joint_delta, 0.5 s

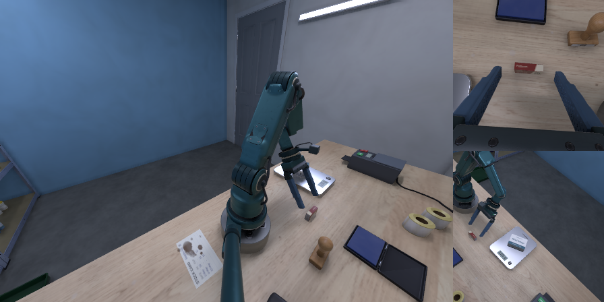R joints -55 22 121 134 -55 133, 203 96 63, 43 -43 -80, -71 -71 0, 80. Camera -13 -310 435, -12 88 -47, 99 14 0

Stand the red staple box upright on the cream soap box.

R539578522414580582500
